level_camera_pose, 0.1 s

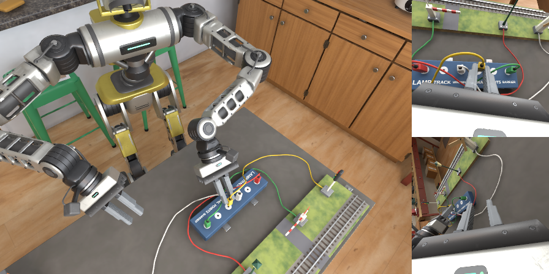R -158 648 277, 68 67 -29, -72 57 -39, 28. L 83 709 357, 37 73 -58, -85 0 -53, 13. Base. Camera 780, 2 78 63, 100 -3 0
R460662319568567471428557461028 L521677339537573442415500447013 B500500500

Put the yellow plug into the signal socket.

L521679339536573442415500447000
